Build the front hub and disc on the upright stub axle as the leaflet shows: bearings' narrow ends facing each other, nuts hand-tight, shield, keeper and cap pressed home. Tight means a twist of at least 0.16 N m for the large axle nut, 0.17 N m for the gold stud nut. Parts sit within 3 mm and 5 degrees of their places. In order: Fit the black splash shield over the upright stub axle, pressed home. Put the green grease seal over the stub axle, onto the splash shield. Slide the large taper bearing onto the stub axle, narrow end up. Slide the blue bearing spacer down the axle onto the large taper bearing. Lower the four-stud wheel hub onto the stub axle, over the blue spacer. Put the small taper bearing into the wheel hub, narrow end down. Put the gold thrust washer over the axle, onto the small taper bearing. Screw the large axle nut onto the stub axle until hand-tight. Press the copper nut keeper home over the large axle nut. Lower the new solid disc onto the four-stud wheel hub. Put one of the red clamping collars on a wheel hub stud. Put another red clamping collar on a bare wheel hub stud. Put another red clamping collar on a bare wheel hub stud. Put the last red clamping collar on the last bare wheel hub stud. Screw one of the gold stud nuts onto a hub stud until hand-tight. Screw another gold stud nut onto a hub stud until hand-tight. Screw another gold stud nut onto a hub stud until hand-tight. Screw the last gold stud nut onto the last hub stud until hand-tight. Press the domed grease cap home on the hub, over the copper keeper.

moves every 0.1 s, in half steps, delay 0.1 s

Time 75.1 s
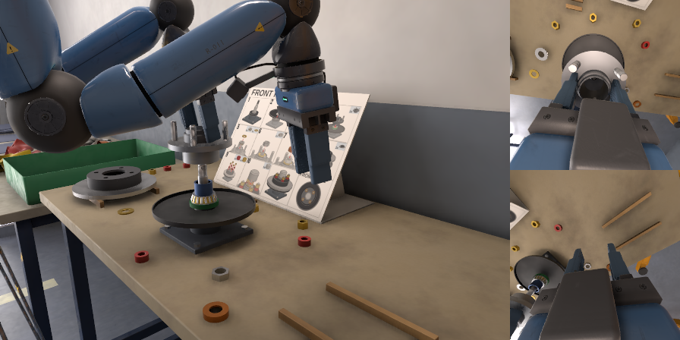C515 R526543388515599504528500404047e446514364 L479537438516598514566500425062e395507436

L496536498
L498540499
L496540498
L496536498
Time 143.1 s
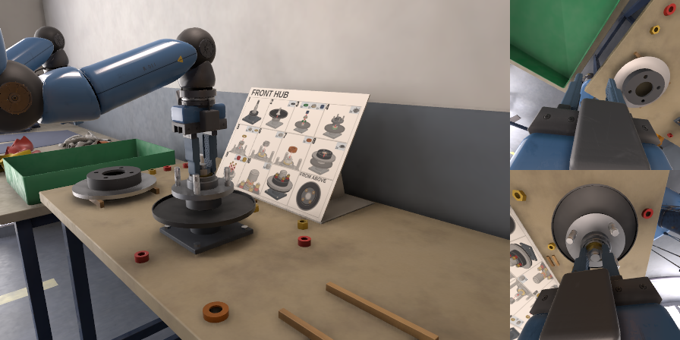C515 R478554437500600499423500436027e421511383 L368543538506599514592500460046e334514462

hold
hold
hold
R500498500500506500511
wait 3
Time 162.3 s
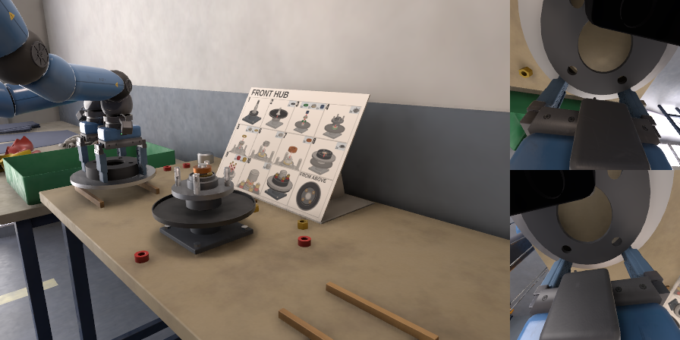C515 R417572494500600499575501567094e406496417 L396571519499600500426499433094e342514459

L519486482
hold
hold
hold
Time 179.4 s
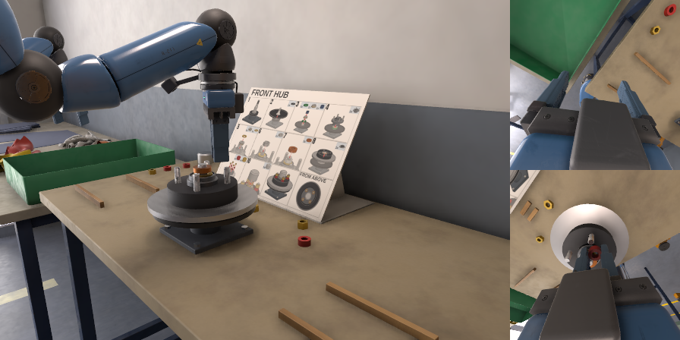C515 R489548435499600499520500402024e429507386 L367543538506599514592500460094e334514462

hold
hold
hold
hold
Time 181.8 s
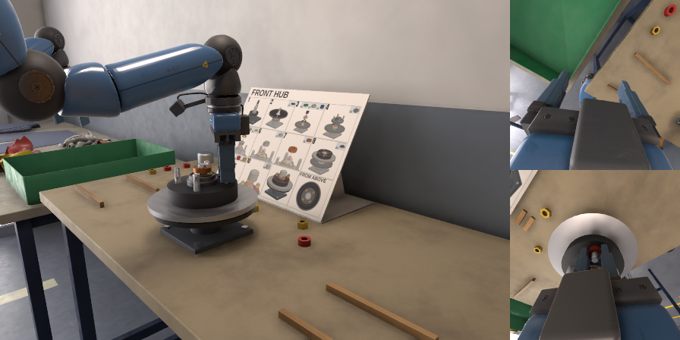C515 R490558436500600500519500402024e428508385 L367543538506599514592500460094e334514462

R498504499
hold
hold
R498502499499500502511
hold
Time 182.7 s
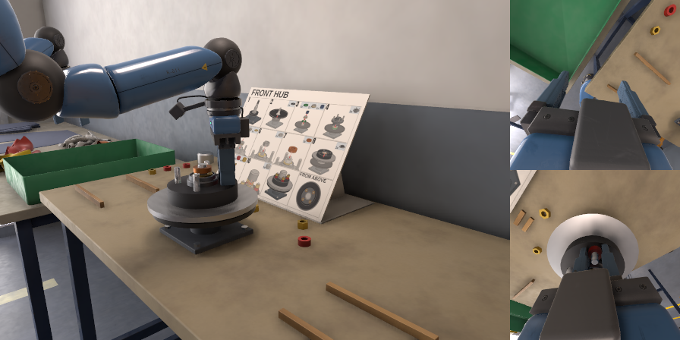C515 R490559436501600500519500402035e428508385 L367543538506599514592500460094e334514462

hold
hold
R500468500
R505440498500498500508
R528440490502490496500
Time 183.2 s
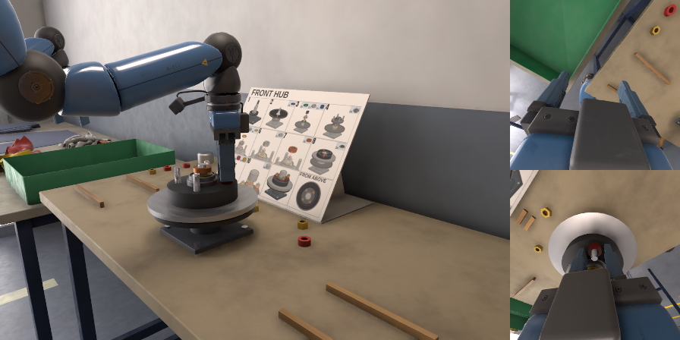C515 R490553436501600500519500402035e429507386 L367543538506599514592500460094e334514462

R555460480501482494500
R575498474501476492500
R584534473504472491500
R579556474505472489500
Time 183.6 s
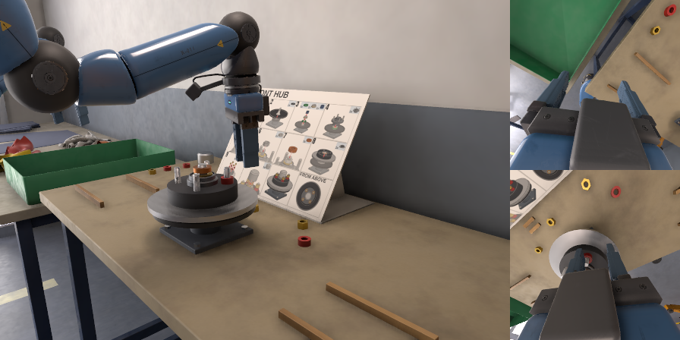C515 R505551431506600502536500407043e436504386 L367543538506599514592500460094e334514462

R575564474506470487500
R569570478506470487500
R563572480507472488500
R554570482507474490500
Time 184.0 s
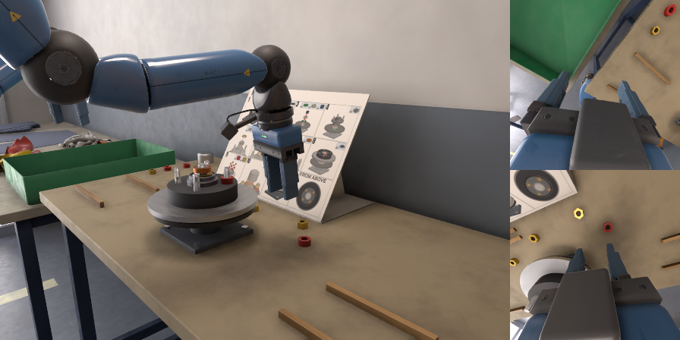C515 R519564426512599508554500416043e441502384 L367543538506599514592500460094e334514462

R545564487506478492500
R533550490505484493500
R521536492
R511518496501498498500
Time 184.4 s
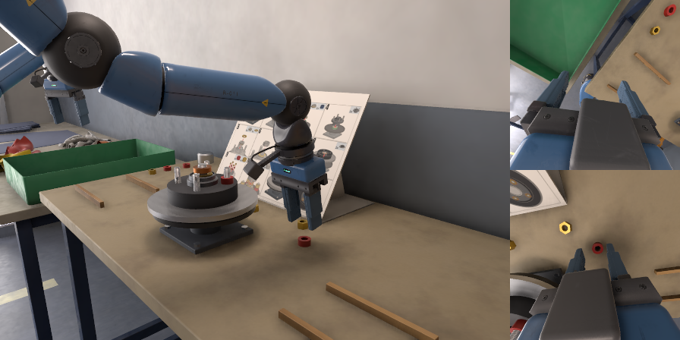C515 R528578423515598513566500425043e450496384 L368543538506599514592500460094e334514462

R503504499
hold
hold
R500516500
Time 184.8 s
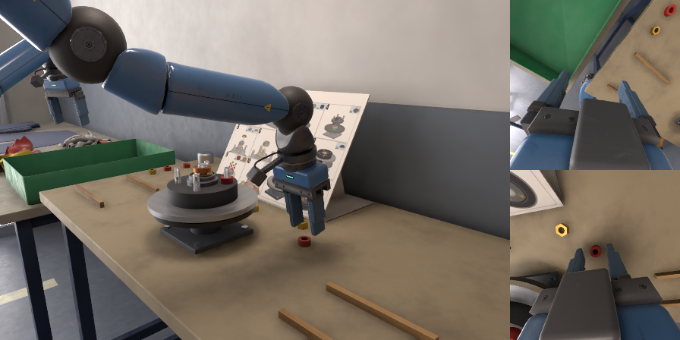C515 R529578423515598514566500425043e451495384 L367543538506599514592500460094e334514462

R500532500
R500530500
R500522500
R500512500501500498500
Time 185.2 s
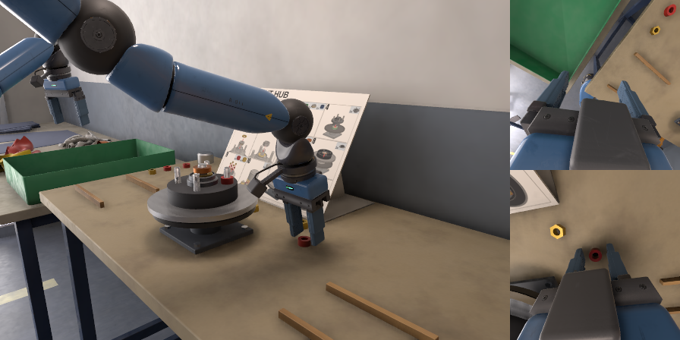C515 R529585423515598514566500425043e455491386 L368543538506599514592500460094e334514462

hold
hold
R500498500500500500460
R500500500500500500460
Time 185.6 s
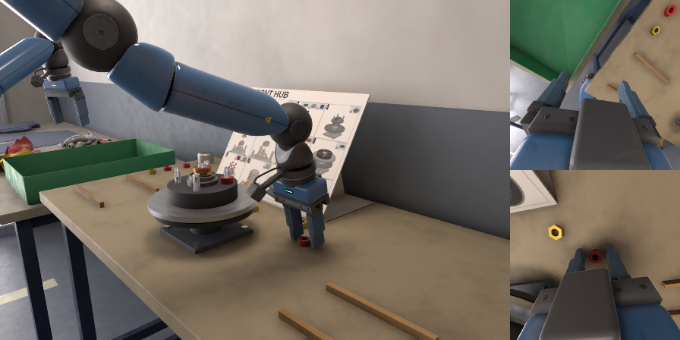C515 R528585423516598514566500425043e454491386 L367543538506599514592500460094e334514462

R500500500500500500460
hold
hold
R500498500500500500473
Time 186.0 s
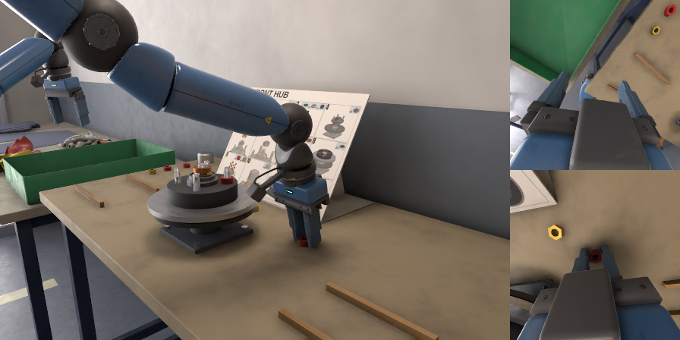C515 R529585423516598514566500425024e454491386 L367543538506599514592500460094e334514462

hold
hold
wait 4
R498476499
R494454499500496500500
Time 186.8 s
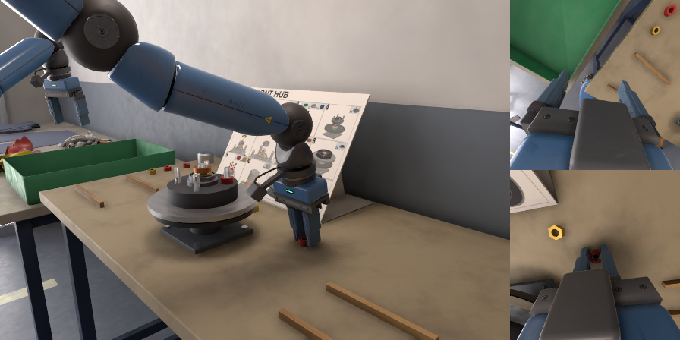C515 R529583424516598514566500425024e453493385 L368543538506599514592500460094e334514462

R476442500500490500500
R460436502500484500500
R448430504500480500500
R441426505499478502500
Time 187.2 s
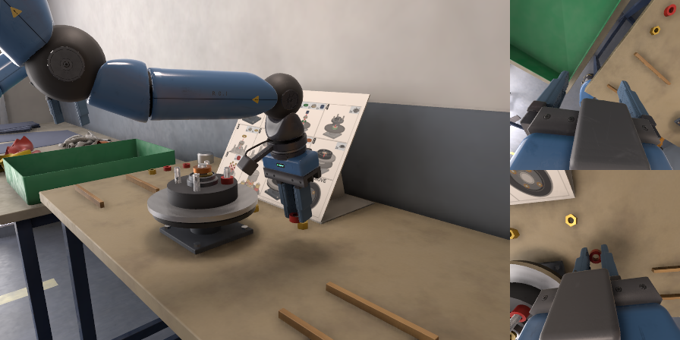C515 R523571424515598515572500431024e444501382 L367543538506599514592500460094e334514462

R435424504499476502500
R435424504499476502500
R430428504499476502500
R425434507499476502500
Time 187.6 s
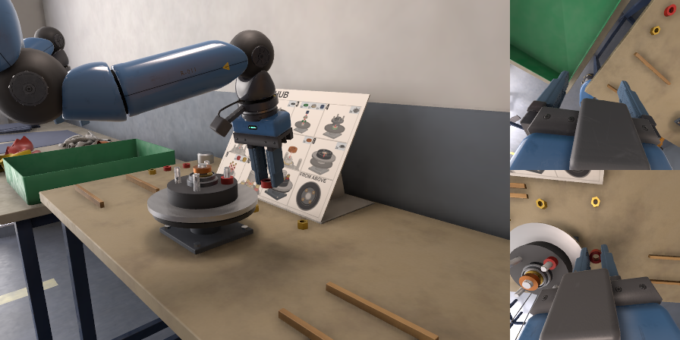C515 R509554424512598517583499444024e433508378 L367543538506599514592500460094e334514462

R417452505499476502500
R406478505499476502500
R408500506502478501500
R417510505502482501500
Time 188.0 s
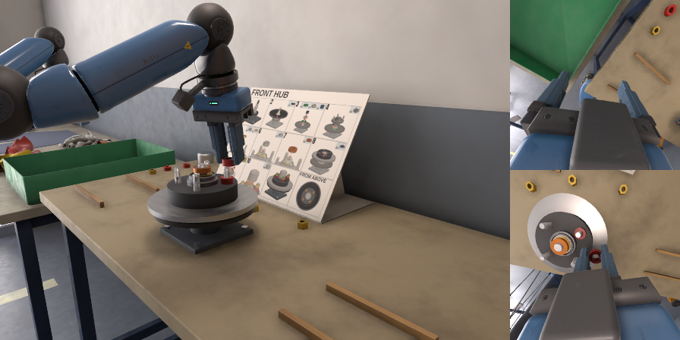C515 R488546426509598519592499461024e419513374 L367543538506599514592500460094e334514462

R433510503499486502500
R455508502499492502500
R475506502
hold
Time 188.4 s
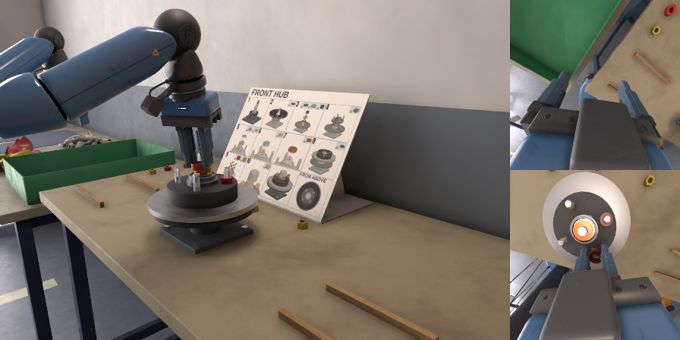C515 R478548426507598519595500467024e413515371 L367543538506599514592500460094e334514462

hold
hold
hold
R498500499
R500504500
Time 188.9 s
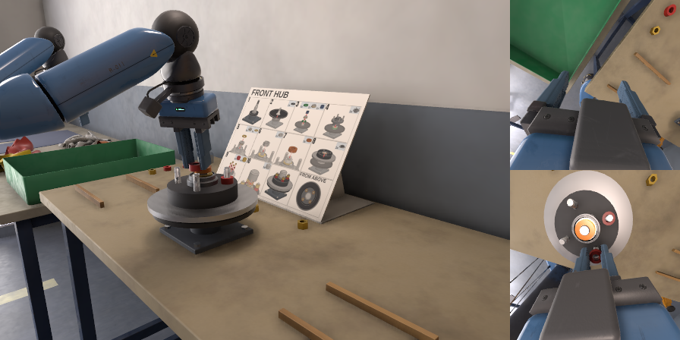C515 R477548426507598520595500467024e412515371 L367543538506599514592500460094e334514462

R502508501
R502510501
R500508500
R498508499
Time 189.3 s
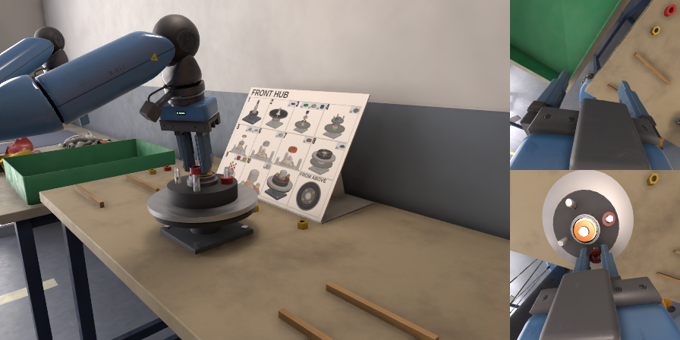C515 R478550426507598520595500467024e411515370 L367543538506599514592500460094e334514462

R498508499
R500510500
R500512500
R500512500
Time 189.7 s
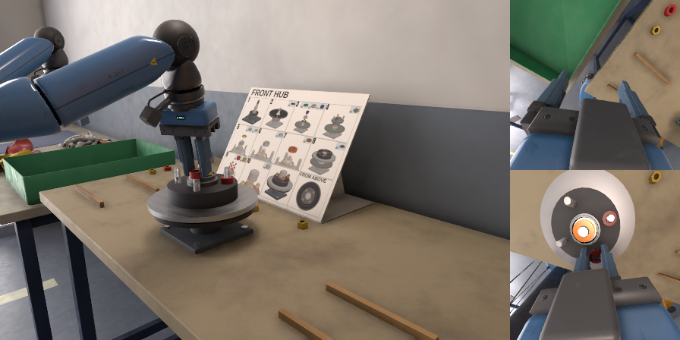C515 R477552426507598520595500467024e411516370 L367543538506599514592500460094e334514462

R500510500
R500510500
R500510500
R500510500
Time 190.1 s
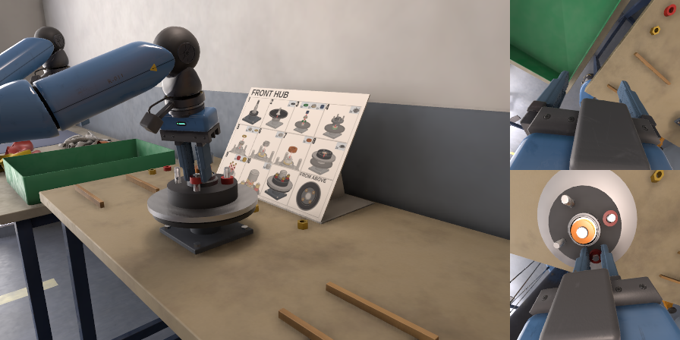C515 R478554426507598520595500467024e410516370 L367543538506599514592500460094e334514462

R500510500
R500512500
R500512500
R500510500
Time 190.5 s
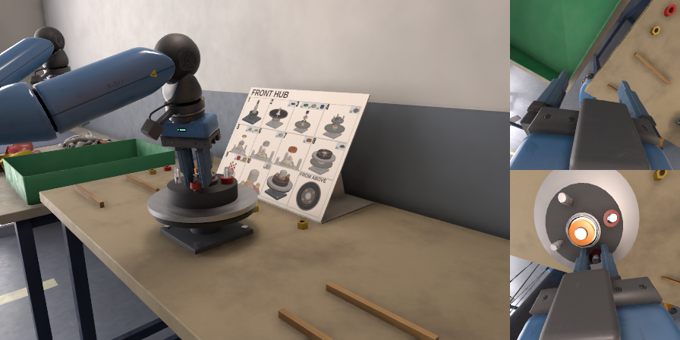C515 R477557426507598519595500467024e410516369 L367543538506599514592500460094e334514462

R500508500
hold
hold
hold
R502500501500500500500
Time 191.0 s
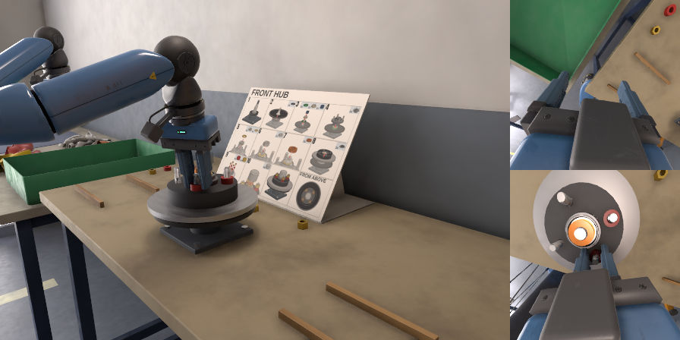C515 R478557426507598520595500467024e410516369 L367543538506599514592500460094e334514462

hold
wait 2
R500500500
hold
hold
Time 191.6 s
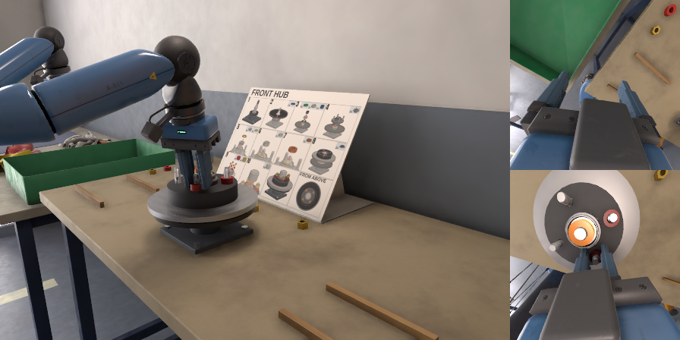C515 R478557426507598520595500467024e410516369 L367543538506599514592500460094e334514462

hold
R500500500500500500510
hold
hold
hold
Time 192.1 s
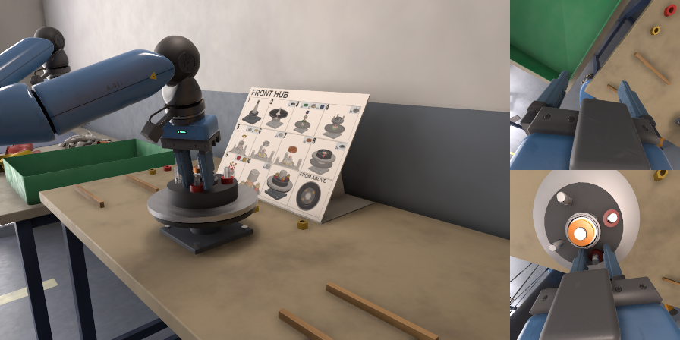C515 R478557426507598520595500467034e410516369 L367543538506599514592500460094e334514462

hold
hold
R500468500
R502442496498502499500
R512448481497516501500
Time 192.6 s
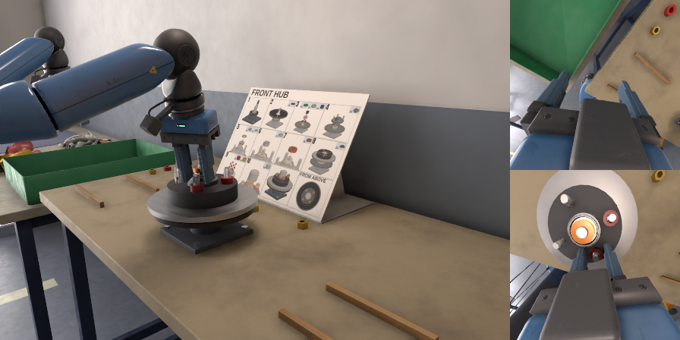C515 R478553426507598520594500467034e410516369 L367543538506599514592500460094e334514462

R520468465497530501500
R524482456497536501500
R525492452497538501500
R528494451499538502500
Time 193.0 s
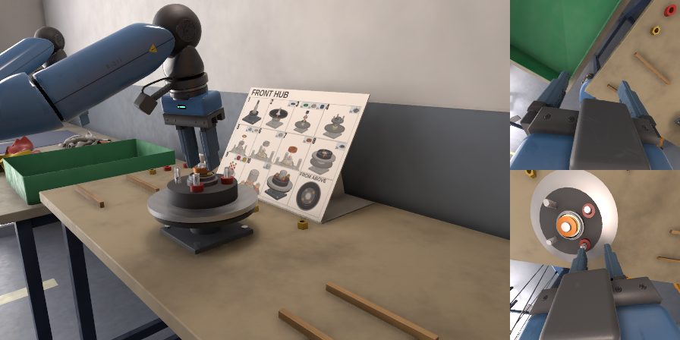C515 R483546417511598516583500444034e412515369 L367543538506599514592500460094e334514462

R528494451499538502500
R525494452497538501500
R525494452497538503500
R527492453497538503500
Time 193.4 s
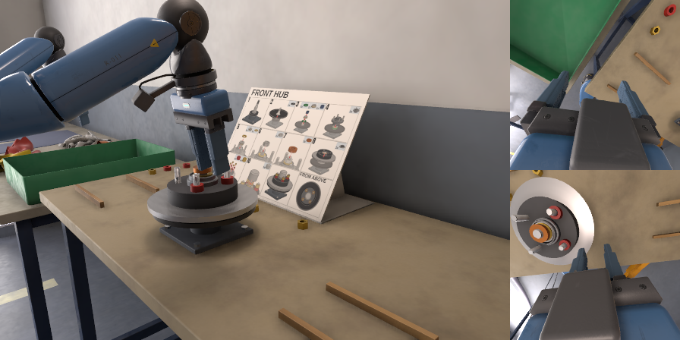C515 R488545408514598512566500425034e413515368 L367543538506599514592500460094e334514462

R528492451497538501500
R526494450499538502500
R525494452499536502500
R525494454499530502500
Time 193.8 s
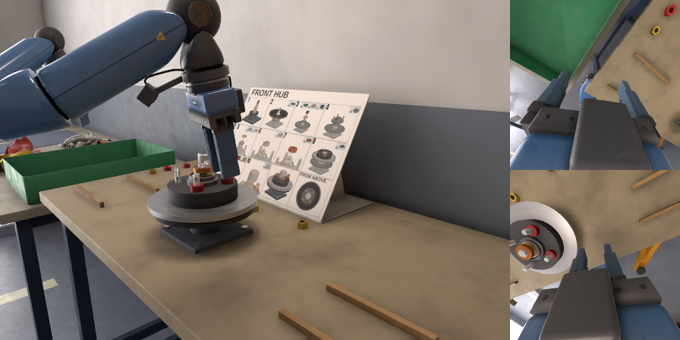C515 R494544397514599507541500409034e415515367 L367543538506599514592500460094e334514462

R521494457499522502500
R514496473498512499500
hold
hold
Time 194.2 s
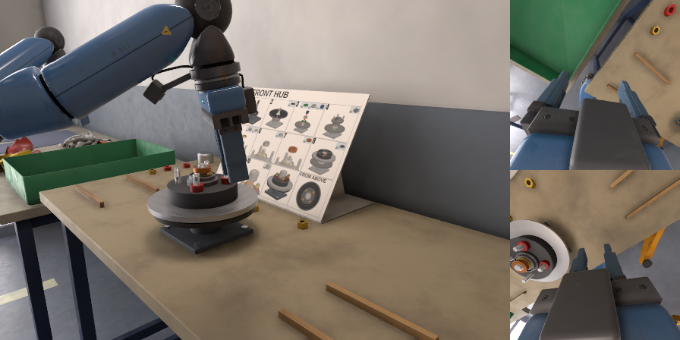C515 R498543390515599504528500404034e418514366 L367543538506599514592500460094e334514462

hold
hold
B503499500
B510497500
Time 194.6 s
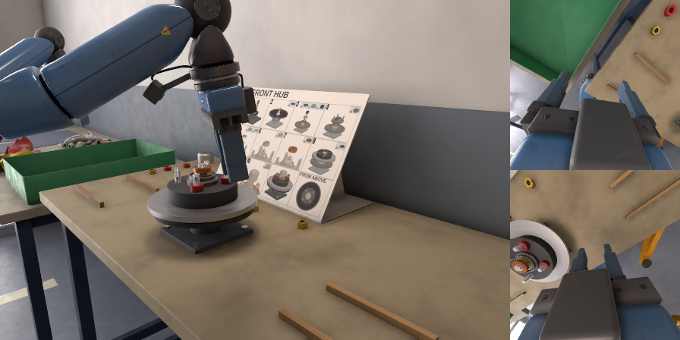C515 R498543390515599504528500404034e418514366 L368543538506599514592500460094e335514462

B517495500
B522494500
R507504503 B527492500
B531491500
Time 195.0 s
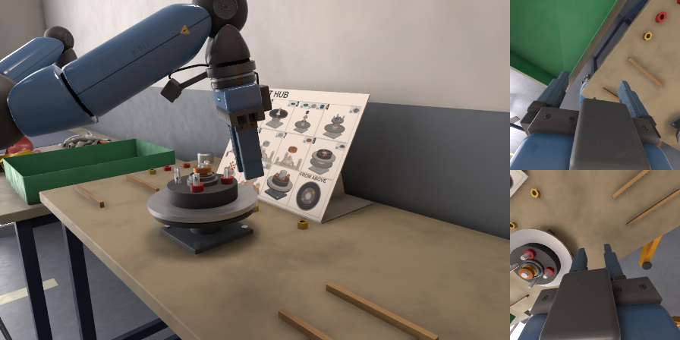C515 R507543394515599504528500404034e427514370 L376543542506599514592500460094e343514466

B533491500
B533491500
B532491500
B530491500
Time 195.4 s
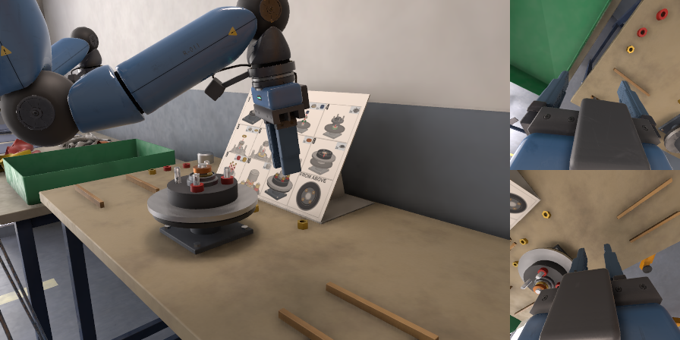C515 R521543401515599504528500404034e441514377 L390543549506599514592500460094e357514472

B526492500
B521493500
B516495500
B510498500
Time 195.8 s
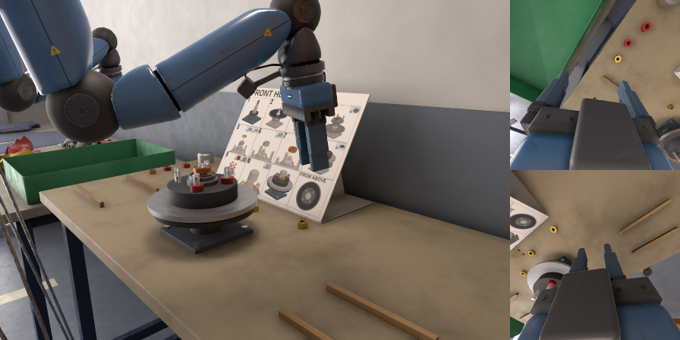C515 R530543405515599504528500404034e449514380 L400543553506599514592501460094e365514476

hold
hold
hold
hold
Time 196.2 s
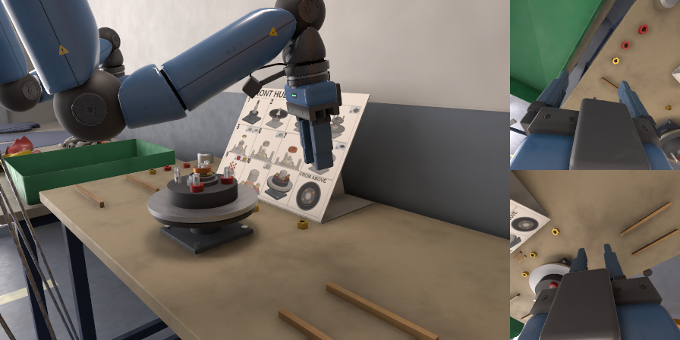C515 R530543406515599504528500404034e451514382 L400543554506599514592500460094e367514477

hold
hold
hold
hold
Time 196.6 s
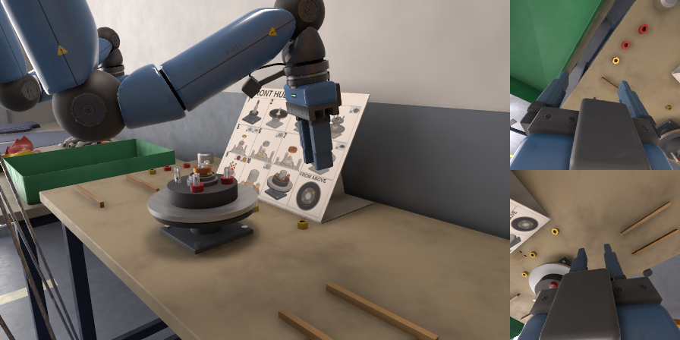C515 R531543405515599504528500404034e451514382 L401543554506599514592501460094e367514477

hold
hold
L519526506497498501460
L542554514494496504460
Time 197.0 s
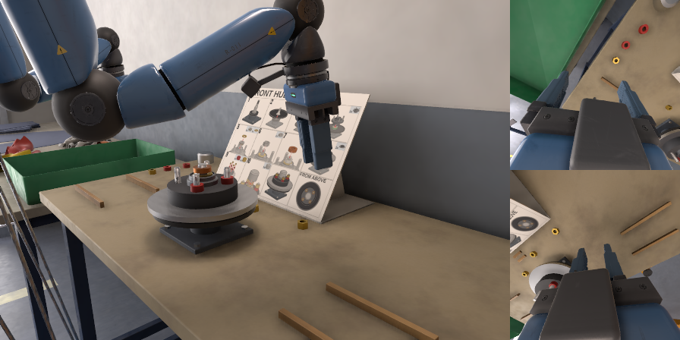C515 R530543405515599504528500404034e451514382 L402545554506599514592500461094e368514478

L557570519491496505460
L565578522490494502500
L565582522490494502460
L563580521490494502500
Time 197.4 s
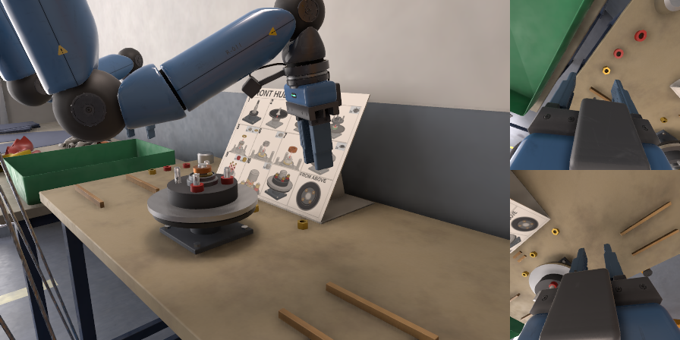C515 R531543405515599504528500404034e451514382 L413560558502600507593501464061e373512483

L558574521493494501500
L551566518493496501500
L540550513496496500500
L531534509498498499500
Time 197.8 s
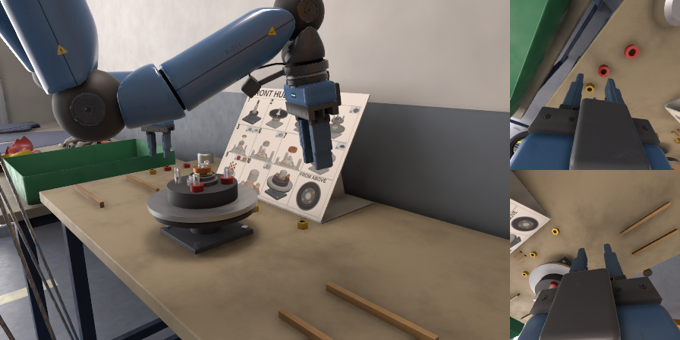C515 R531543406515599504528500404034e451514382 L426577563500600500595500468042e384504496

L515518505500500500500
hold
hold
hold
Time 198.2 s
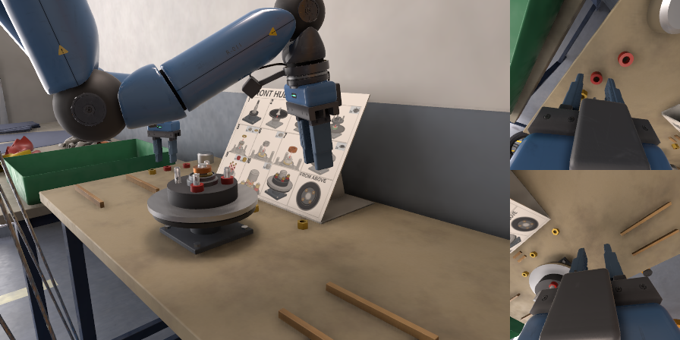C515 R531543405515599504528500404034e451514382 L428579563499600500595501468042e386502498

hold
L503516499
L504530495
L504528495
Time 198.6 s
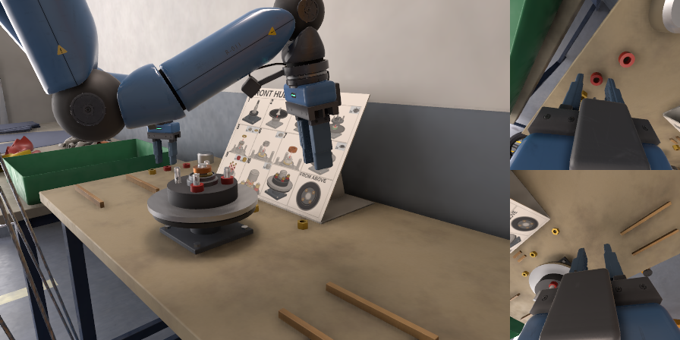C515 R531543405515599504528500404034e451514382 L429582563500600500595500468042e386502498

L503520497501500498500
L501512498
hold
hold
